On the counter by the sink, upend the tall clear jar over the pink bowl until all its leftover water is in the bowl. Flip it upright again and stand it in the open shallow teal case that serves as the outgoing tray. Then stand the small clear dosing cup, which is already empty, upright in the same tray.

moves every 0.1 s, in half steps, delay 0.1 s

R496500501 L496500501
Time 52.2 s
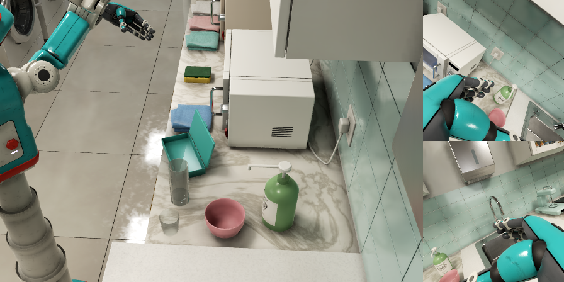C541 R393661400582519554556483419063t510492581i514569582m503570583r492570580l481569568e343708410 L461630484553529420432459440063t510508581i514431582m503430583r492430580l481431568e419645540

L511510509501502499500
L533528522506506495500
R499498501 L554548530513504494500
L566562535521496497500
L563568532527486500500
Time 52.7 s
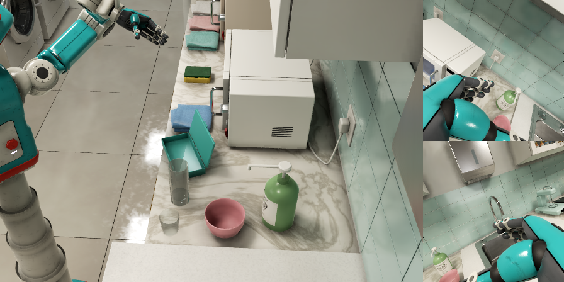C541 R393661400582519554556484419063t510492581i514569582m503570583r492570580l481569568e343708410 L469637488552533421429465439063t510508581i514431582m503430583r492430580l481431568e425653541

L555568526531480502500
L547570523532478503500
L544578522532478503500
L541588519528488504500
L537598515521500505500
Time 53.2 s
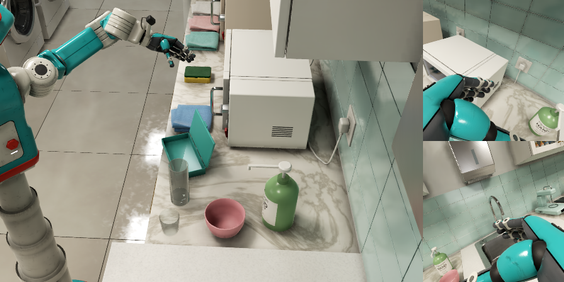C541 R393661400582519554556484419063t510492581i514569582m503570583r492570580l481569568e343708410 L484658495562553443442483421063t510508581i514431582m503430583r492430580l481431568e428660541

L528600510514516504500
L514594504506528500500
L501580499496536498500
L495566497492538497500
L492556494490538495500
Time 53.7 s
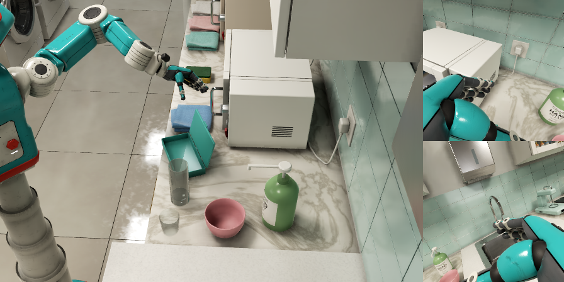C541 R393661400582519554556484419063t510492581i514569582m503570583r492570580l481569568e343708410 L490682496549557434426487434063t510508581i514431582m503430583r492430580l481431568e423658545

L492550494490538495500
L493546493490538495500
L493544493489538494500
L492542491489538494500
L492542491488538492500
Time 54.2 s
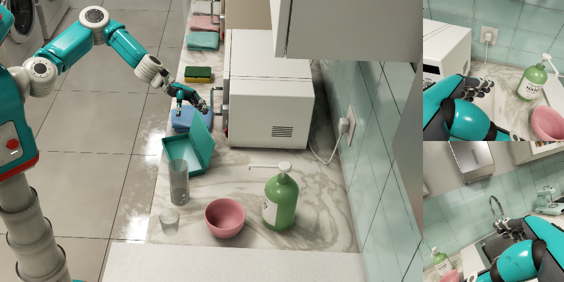C541 R393661400582519554556484419063t510492581i514569582m503570583r492570580l481569568e343708410 L488696493523548415406487467063t510508581i514431582m503430583r492430580l481431568e421661546

L494544490488538492500
L492544488489538494500
L492544485489536494500
L491546484489536491500
L491548481491536490500
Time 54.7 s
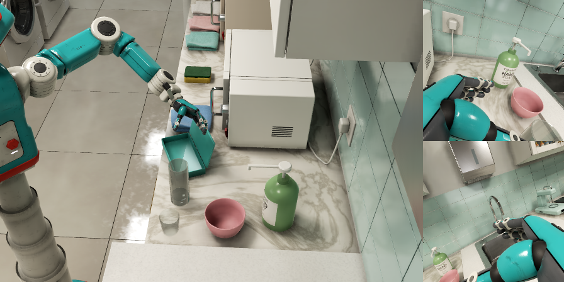C541 R393661400582519554556484419063t510492581i514569582m503570583r492570580l481569568e343708410 L487707490498538408400491498063t510508581i514431582m503430583r492430580l481431568e426667544

L490552477491536490500
L489552472495530491500
L487546471498524491500
L490530477497516494500
L494512490
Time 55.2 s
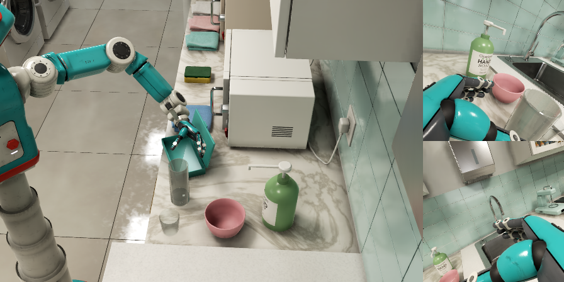C541 R393661400582519554556484419063t510492581i514569582m503570583r492570580l481569568e343708410 L484720484476534409403500526063t510508581i514431582m503430583r492430580l481431568e435676534

hold
L496498501
hold
L494510487
L489528470
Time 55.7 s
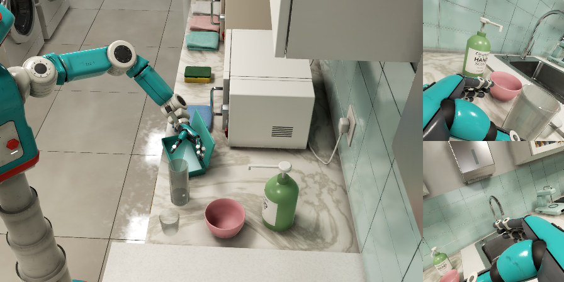C541 R393661400582519554556484419063t510492581i514569582m503570583r492570580l481569568e343708410 L484721483475534409404500527063t510508581i514431582m503430583r492430580l481431568e436677533

L484540455
L480540445503500500500
L480532448
L482522459
L489512475
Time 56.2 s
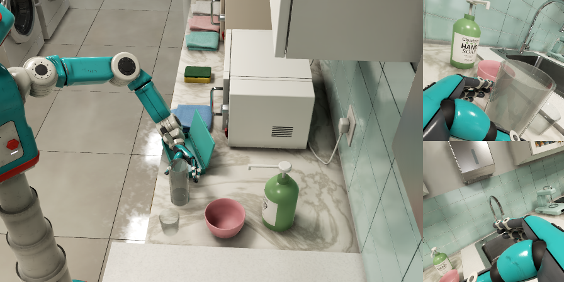C541 R393661400582519554556484419063t510492581i514569582m503570583r492570580l481569568e343708410 L480731470474535410404500527063t510508581i514431582m503430583r492430580l481431568e439684526

hold
L496498498
hold
Lt500499500i500501500m500501500r500501500l500501500
L497498500t500495501i500505501m500505500r500505500l500504502
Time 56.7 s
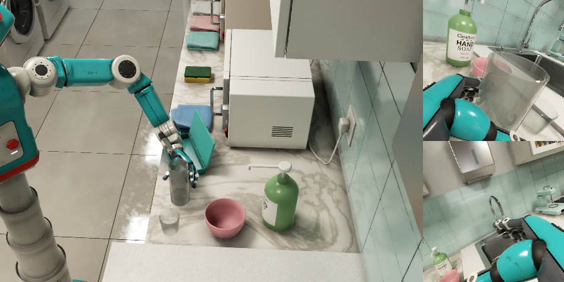C541 R393661400582519554556484419063t510492581i514569582m503570583r492570580l481569568e343708410 L480731468474535410404500527063t510508581i514431582m503430583r492430580l481431568e439684526

Lt500494501i500507501l500503502
L496498498t500493500i500506500m500505500r500505500
Lt500495500i500504500m500505500r500505500
Lt500496500i500504500m500505500r500505500l500503501
Lt500495500i500505500m500505500r500505500l500504502
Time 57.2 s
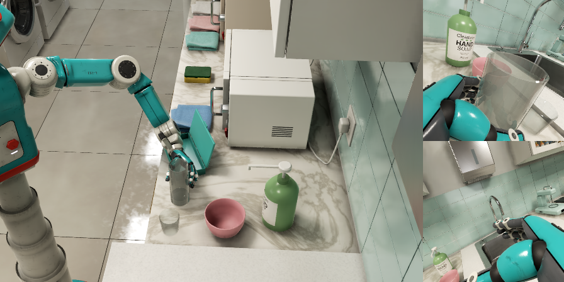C541 R393661400582519554556484419063t510492581i514569582m503570583r492570580l481569568e343708410 L480731468474535410404500527052t510500582i514439583m503437583r492437580l481435569e439684525

Lt500495500m500505500r500505500
Lt499500500i500500499m500505500r500505500l500507502
L497484500i500499500m500505500r500505500l500505501
L497464500500498500500t501484499i500507500m500503499r500501500l500506501
L499440493497496503500t504460490i500519498m500507499r500503500
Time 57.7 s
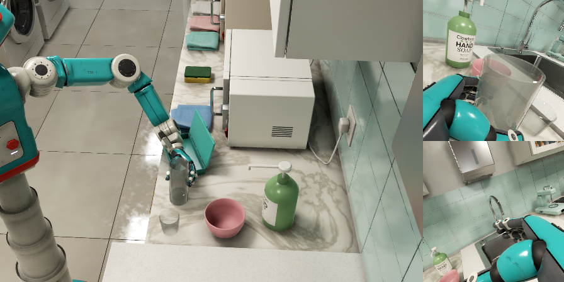C541 R393661400582519554556484419063t510492581i514569582m503570583r492570580l481569568e343708410 L480729468475535410404500527048t509500582i514441583m503443583r492444580l482443572e439684526

L502420485495496507500t507447474i499529493m500513497r500506500
L508420466494492514500t507449471i499531491m501517496r501508499
L516434446489486521500t507450469i500533489m501520495r501509499l501503500
L521458433487484525500
L519482432486484529500m501518496r501508499
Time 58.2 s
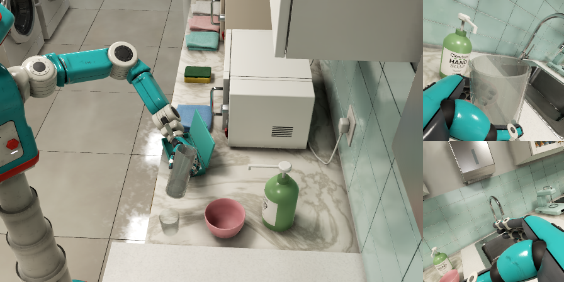C541 R393661400582519554556484419063t510492581i514569582m503570583r492570580l481569568e343708410 L483712459478526406402489519042t513495582i511444582m502443582r491444580l482447572e438677529

L518500436486484529500t504449469i503530491
L518508439483484529500
L516514443483484529500
L515516444483486529500t501449469i504530491r501507500
L513518445483486526500
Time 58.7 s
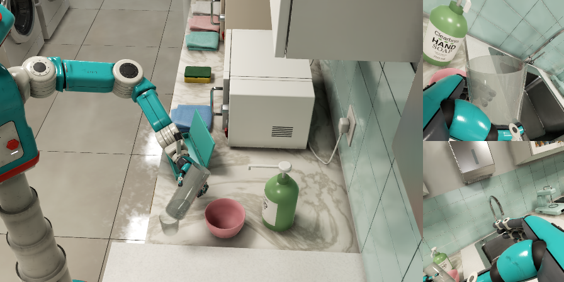C541 R393661400582519554556484419063t510492581i514569582m503570583r492570580l481569568e343708410 L490713441488506401408463509041t514496582i512445582m501444582r491446580l482448572e444685514

L513520448483486526500
L510520457485488522500t506447469i495523493m501516497r500507499l500502500
L506512468488490516500
L501506480492494509500
Lt514448470m500517496l501505500
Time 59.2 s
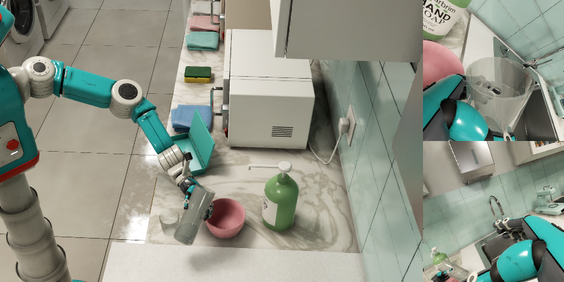C541 R393661400582519554556484419063t510492581i514569582m503570583r492570580l481569568e343708410 L493717431498493400414449506041t502497581i517448582m503443582r492442580l481445572e444689502

L494498500
hold
Lt512447468i497523492m501516496l501505500
hold
L496498501498498504500
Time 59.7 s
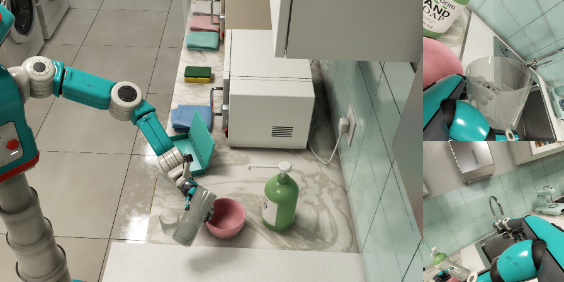C541 R393661400582519554556484419063t510492581i514569582m503570583r492570580l481569568e343708410 L494718430498492400415448506041t507497582i516448582m502444582r492444580l481447572e444689500

L500500500494494511500t510447468i497525492l502502500
L504502499488490516500
L507504496483486520500
L510504496480484526500
L509504498477484528500
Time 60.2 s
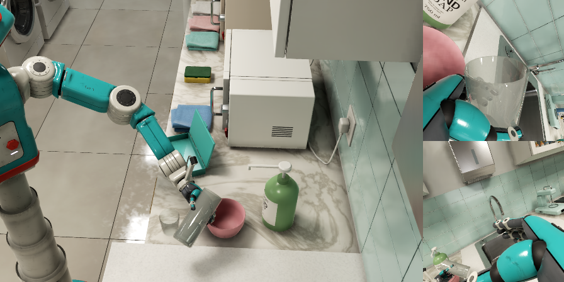C541 R393661400582519554556484419063t510492581i514569582m503570583r492570580l481569568e343708410 L496719429508483402422438505041t511497582i513447582m502444582r491445580l482449572e443691497

L507502499476484527500
L506502500476488527500
L503500503474490528500
L501498504474490528500
L500496506474492528500
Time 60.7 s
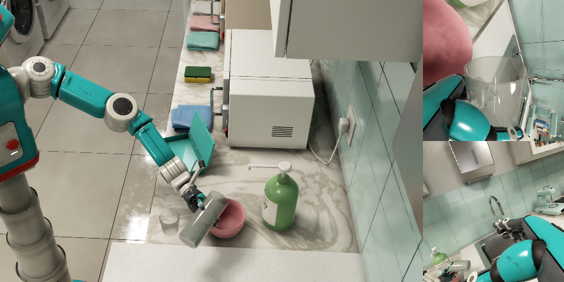C541 R393661400582519554556484419063t510492581i514569582m503570583r492570580l481569568e343708410 L500719429526466410439421513041t511497582i513447582m502444582r491445580l482449572e442692492

L501494504473492527500
L500494503473492527500
L501494504473492527500
L501492507473492527500
L501490507473492527500
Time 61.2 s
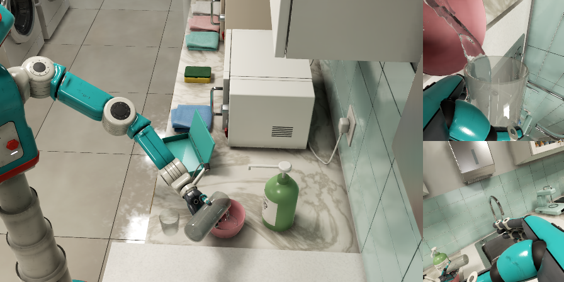C541 R393661400582519554556484419063t510492581i514569582m503570583r492570580l481569568e343708410 L503719430544453423461413531041t511497582i513447582m502444582r491445580l482449572e441693489

L502490509473492527500
L502490509472492525500
L502490509472492525500
L502492509473492527500
L504492510472492525500t505448468r501507499l502500500
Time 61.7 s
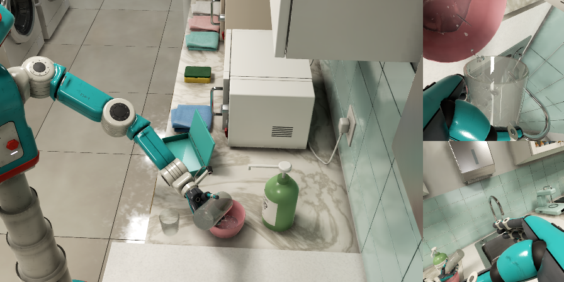C541 R393661400582519554556484419063t510492581i514569582m503570583r492570580l481569568e343708410 L506717432561448440479416551041t512497582i513447582m502444582r491445580l482449572e440694488

L504490510472492525500
L504492510472492525500
L502492511472492525500t506448470l501503500
L502492511472492525500
L504492513472490525500
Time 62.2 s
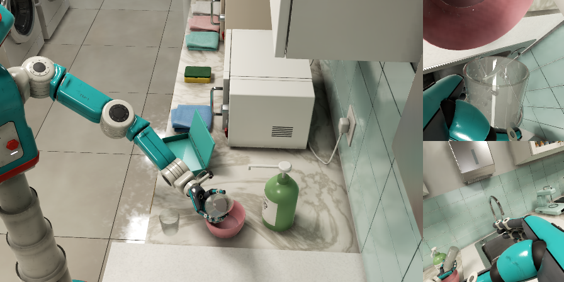C541 R393661400582519554556484419063t510492581i514569582m503570583r492570580l481569568e343708410 L508716435575450457492428569041t510497582i513447582m502444582r491445580l482448572e440694487

L504494513470490524500
L504494513470492524500t507447469m502516497l502501500
L502494514470492524500
L502496514472492522500
L503496516472492522500l501503500
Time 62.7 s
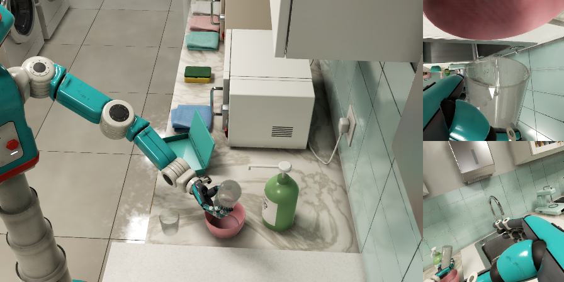C541 R393661400582519554556484419063t510492581i514569582m503570583r492570580l481569568e343708410 L511716438588460476500448585042t509497582i513447582m502444582r491445580l482448572e440694487

L502496514476494518500
L499496511481496514500
L495496507490498509500l501501500
hold
hold
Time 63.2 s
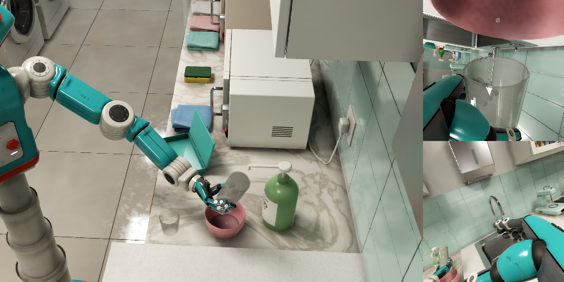C541 R393661400582519554556484419063t510492581i514569582m503570583r492570580l481569568e343708410 L513716440594469485502463593042t509497582i513447582m502444582r491445580l482448572e439694487

hold
hold
hold
hold
hold
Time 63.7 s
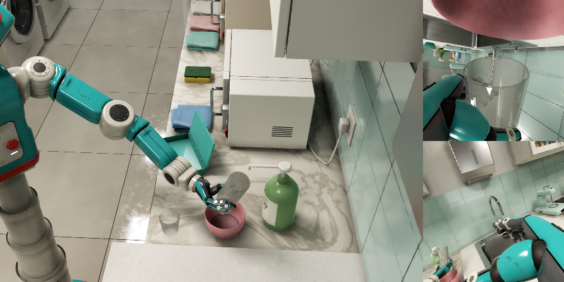C541 R393661400582519554556484419063t510492581i514569582m503570583r492570580l481569568e343708410 L513716440594469485502463593042t509497582i513447582m502444582r491445580l482448572e440694487

hold
hold
hold
hold
hold
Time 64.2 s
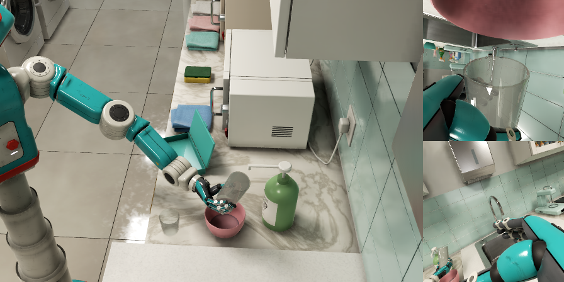C541 R393661400582519554556484419063t510492581i514569582m503570583r492570580l481569568e343708410 L513716440594469485502462593042t509497582i513447582m502444582r491445580l482448572e440694487

hold
hold
hold
hold
hold
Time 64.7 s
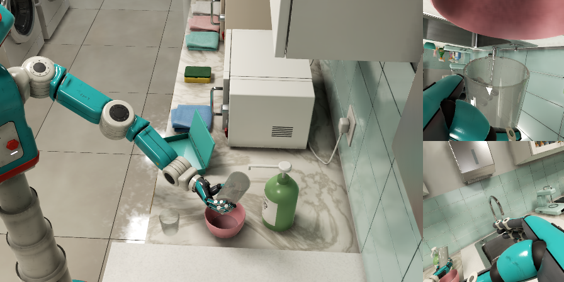C541 R393661400582519554556484419063t510492581i514569582m503570583r492570580l481569568e343708410 L513716440594469485502462593042t509497582i513447582m502444582r491445580l482448572e440694487

hold
hold
Lt509448468l500502500
hold
hold
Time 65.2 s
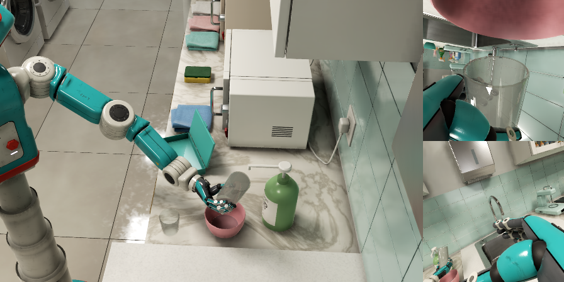C541 R393661400582519554556484419063t510492581i514569582m503570583r492570580l481569568e343708410 L513716440594469485502462593041t510496582i513447582m502444582r491445580l481448572e440694487

Lt506448469l501500500
hold
hold
L489494499507502493500
L483492496515504487500
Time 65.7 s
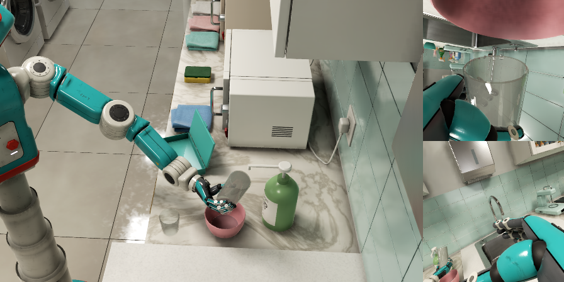C541 R393661400582519554556484419063t510492581i514569582m503570583r492570580l481569568e343708410 L513716440594469485502462592041t512497582i513447582m502444582r491445580l482448572e440694487

L479492495522506480500
L478492493527508476500
L476492492530508476500t504448468r501507499l500501500
L478492490530508476500
L478492490528508475500t504448470
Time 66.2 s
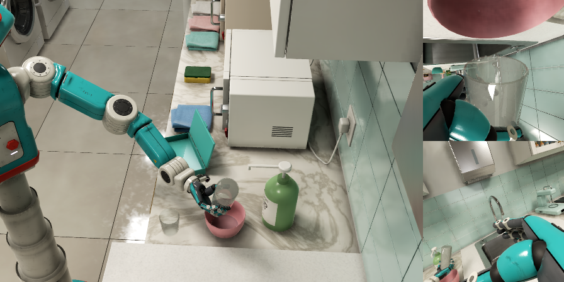C541 R393661400582519554556484419063t510492581i514569582m503570583r492570580l481569568e343708410 L509715438585457471498442581041t510496582i513446582m502444582r491445580l482448572e441694491

L479492492528508475500
L481494493528508475500
L481494493528508475500
L482494495528506475500
L482496495528506475500t509448469l501503501
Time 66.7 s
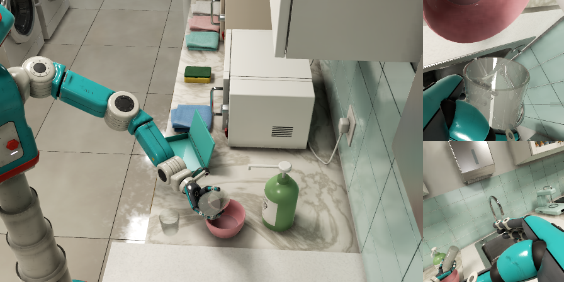C541 R393661400582519554556484419063t510492581i514569582m503570583r492570580l481569568e343708410 L505714434571448453488424564041t507497582i512447582m503444583r491444580l481447572e442693494

L482496498528506475500
L483496502528506475500
L481498506528504475500
L481498509530504473500
L481498514530502473500t511448469
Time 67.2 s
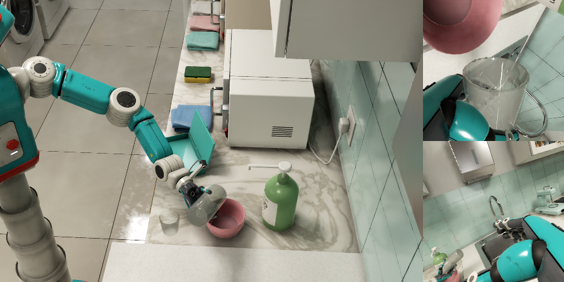C541 R393661400582519554556484419063t510492581i514569582m503570583r492570580l481569568e343708410 L502714434557448436471415543041t506496581i512447582m503444583r491444580l481446572e442693498

L481498517528500475500
L480498523528498475500
L480498529531496475500
L481498536531492475500
L482500540531490478500
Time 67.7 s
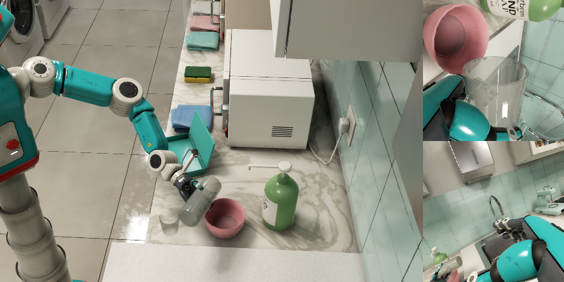C541 R393661400582519554556484419063t510492581i514569582m503570583r492570580l481569568e343708410 L497714439547456423452415519041t511496582i512447582m503444583r491445580l481448573e443691506

L482500546532490479500
L483502550532488482500
L483500553534486483500
L484500554533484486500
L483500556532482488500
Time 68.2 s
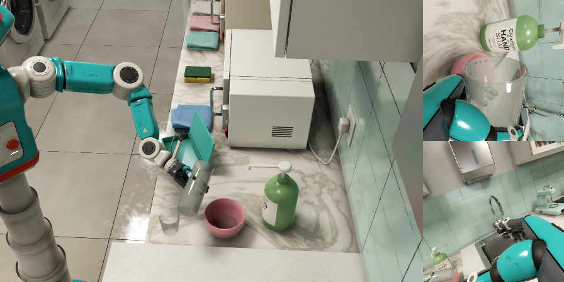C541 R393661400582519554556484419063t510492581i514569582m503570583r492570580l481569568e343708410 L493716454551474418437424485041t511497582i512447582m503445583r491445580l481448573e443683518

L481498560532482488500
L481498563532480490500
L481500563532480493500
L481500563533478495500t504449469i501527492m500515496l502501500
L479498564531478496500
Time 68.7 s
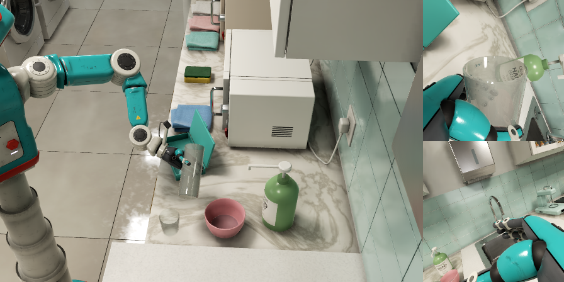C541 R393661400582519554556484419063t510492581i514569582m503570583r492570580l481569568e343708410 L490716468563491423437437456040t512496582i512447582m503445583r491445580l481449573e440680525

L479498567530476497500
L479498567530476500500
L479498567530476503500
L479498567530474503500
L479498564530474503500
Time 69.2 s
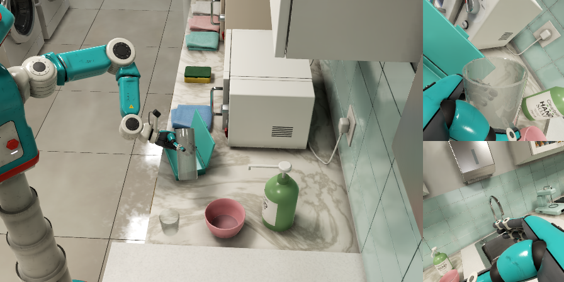C541 R393661400582519554556484419063t510492581i514569582m503570583r492570580l481569568e343708410 L485717487578512438450453427040t509496582i511447582m503445583r491445580l481447572e436676533

L481498563529476506500
L482498561529478509500
L481498560529478509500
L481498557531478510500
L484498554530478513500
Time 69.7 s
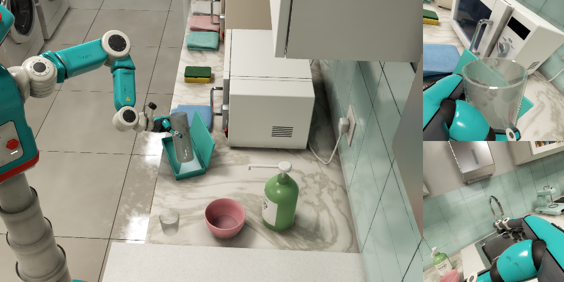C541 R393661400582519554556484419063t510492581i514569582m503570583r492570580l481569568e343708410 L481718504587531462470474408040t509496581i511447582m503445583r491445580l481447572e432673538

L486498550530480513500
L486498547532482515500
L488500543530484516500
L488504538527486516500
L490510528525490513500
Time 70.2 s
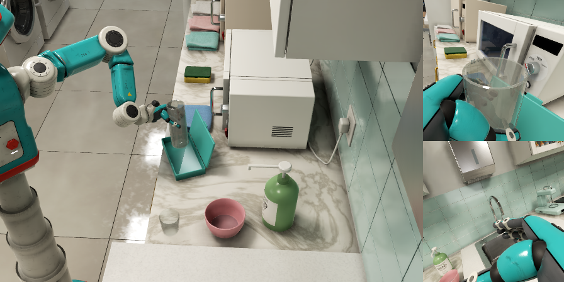C541 R393661400582519554556484419063t510492581i514569582m503570583r492570580l481569568e343708410 L478718517586550488487498401041t508496581i511447582m503445583r491445580l481447572e430671540

L493514517521494511500
L495510507511498506500
hold
L496498501500500500500
hold
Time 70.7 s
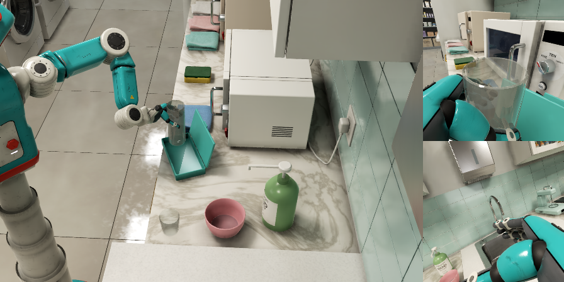C541 R393661400582519554556484419063t510492581i514569582m503570583r492570580l481569568e343708410 L477721520583556497491509401041t508497582i511447582m503445583r491445580l481447572e431672539

Lt508448469m499515496r502508500l502501500
hold
hold
L494496500
hold
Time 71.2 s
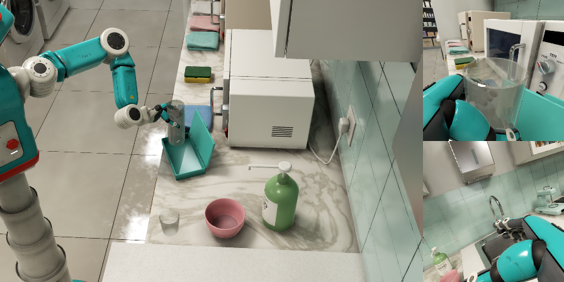C541 R393661400582519554556484419063t510492581i514569582m503570583r492570580l481569568e343708410 L477721520582557498491509401041t508497582i510447582m501445583r491445580l481447572e431672539

hold
hold
L501514501501498499500
L507530502502498496500
L506534500
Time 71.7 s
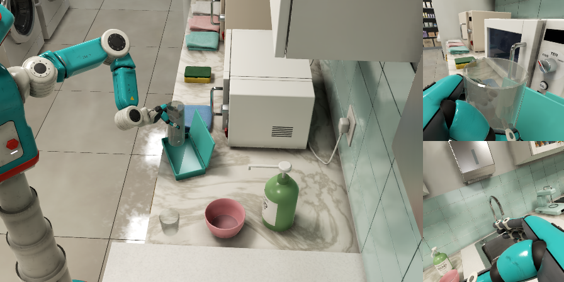C541 R393661400582519554556484419063t510492581i514569582m503570583r492570580l481569568e343708410 L478723521583556499492509401040t508496581i510447582m501445583r491444580l481446572e432672539

L501530501497500497500m501514496r501508499l501502500
L499524501
L496516501
hold
L497502500t509448469r501507499l500503500
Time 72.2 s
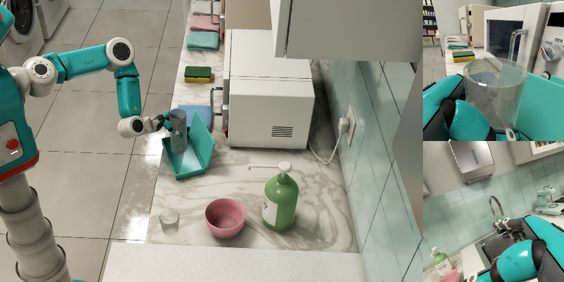C541 R393661400582519554556484419063t510492581i514569582m503570583r492570580l481569568e343708410 L478729521584554498492509401040t508496582i510447582m501445583r491445580l480447572e435676535

hold
hold
L499500499t504456482i503523494m501511497r500505500
L499498499t500483498i502507499m500504499r500502500l500501500
Lt500501500i499499500m500499500r500499500l500498500
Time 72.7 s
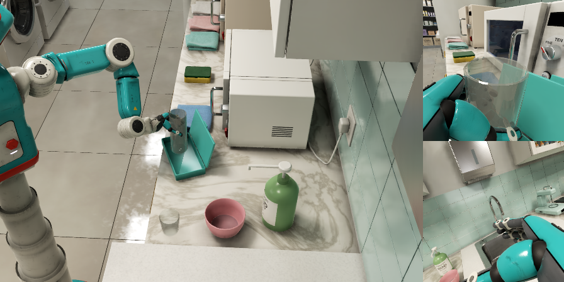C541 R393661400582519554556484419063t510492581i514569582m503570583r492570580l481569568e343708410 L479729521584554498492509401041t510496582i512447582m501445583r491445580l480447572e435676535

Lt499503500i499497500m499497500r500497500l500497500
Lt499505499i498496500m499496500r500495500l499495500
L493496501t500512499i500487500m500486500r501485500l500487496
L474484501i502487500m501488500r501488500l501489496
L455468500t500506499i503491499m502492499l502492497
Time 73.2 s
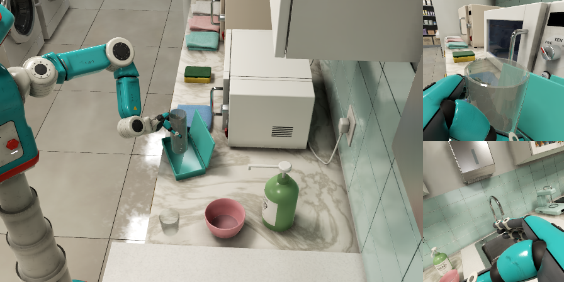C541 R393661400582519554556484419063t510492581i514569582m503570583r492570580l481569568e343708410 L478729521584554498492509401061t510506581i510435583m500434583r491434581l480438570e435676535

L446452500496496501500
L449446500489488502500t500499501i502500500m501500500
L468458497481480503500l500499499
L486476494477476504500
L498488491474472507500
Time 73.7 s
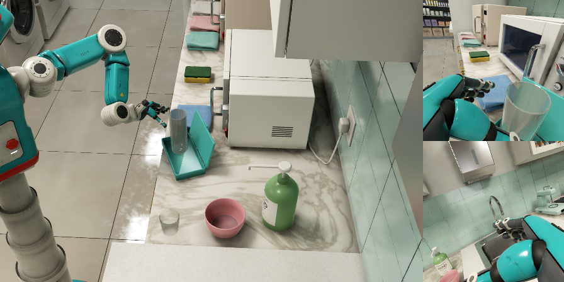C541 R393661400582519554556484419063t510492581i514569582m503570583r492570580l481569568e343708410 L467718520583556501502499400063t510509581i514433583m502430583r492430580l481433568e430670541

L500492492473472508500
L500494492473472508500l500498499
L499494493474470507500
L500494492474470507500
L502496493473472506500
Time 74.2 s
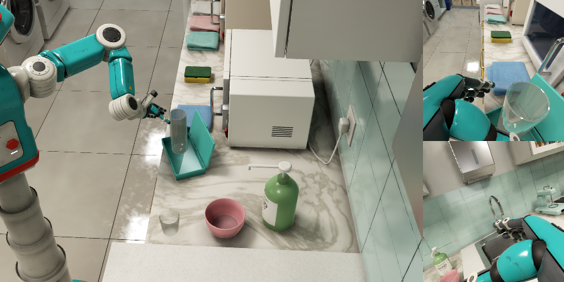C541 R393661400582519554556484419063t510492581i514569582m503570583r492570580l481569568e343708410 L468717518576564509532474409063t510508581i514432583m502430583r492430580l482431568e430670540

L502496493473472506500
L502496493474472507500
L503496492474472507500
L503498492473472506500
L503498492471472507500
